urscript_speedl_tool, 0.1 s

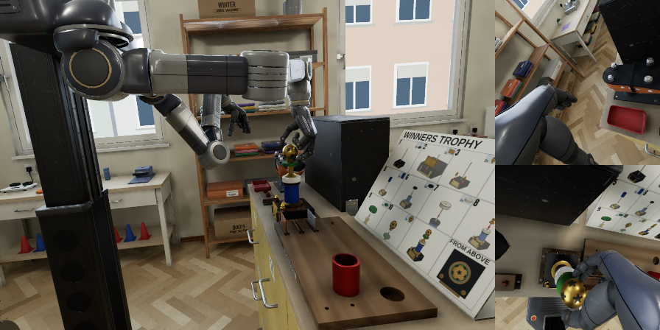R 127 140 863, -55 80 24, 73 61 -32, 55, tips 15 12 125, 23 81 126, 6 81 126, -10 41 64, -22 40 58. L -42 101 1202, 0 100 0, -64 0 -77, 96, tips 15 12 123, 21 -106 124, 4 -106 125, -13 -107 122, -28 -104 102. Base. Camera 361, -1 20 98, 100 7 0

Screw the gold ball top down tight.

speedl(in_tool([0.007, -0.004, -0.001, 0.04, -1.24, -1.69]), a=5) # right
rq_move(109) # right
set_thumb([0.000, 0.000, 0.000]) # right
set_index([0.000, 0.000, 0.000]) # right
set_middle([0.000, 0.000, 0.000]) # right
set_ring([0.000, 0.000, 0.000]) # right
set_little([-0.001, -0.002, 0.011]) # right
speedl(in_tool([0.000, 0.000, 0.000, 0.00, 0.00, 0.00]), a=5) # left
rq_move(0) # left
set_thumb([0.000, 0.000, 0.000]) # left
set_index([0.000, 0.000, 0.000]) # left
set_middle([0.000, 0.000, 0.000]) # left
set_ring([0.000, 0.000, 0.000]) # left
set_little([0.000, 0.000, 0.000]) # left
set_base([0.000, 0.000, 0.00])
